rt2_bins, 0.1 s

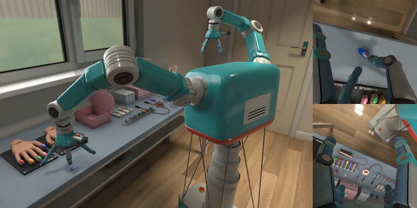R 328 -186 373, 0 0 -100, 0 100 0, 126, tips 0 -73 123, 72 0 123, 0 72 123, -72 0 123. L 203 711 47, 0 1 -100, -98 22 0, 21, tips 0 17 123, 92 0 112, 0 -17 123, -92 0 112. Base. Camera -557 834 560, 76 -53 -37, -57 -82 0

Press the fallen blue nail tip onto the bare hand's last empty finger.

0 128 128 128 128 128 128 0 128 128 128 128 128 128 128 128 128 128 128 128 128 128 127 128 128 129 214 128 128 128 128 128 128 128 128 128 128 128 128 128 128 128
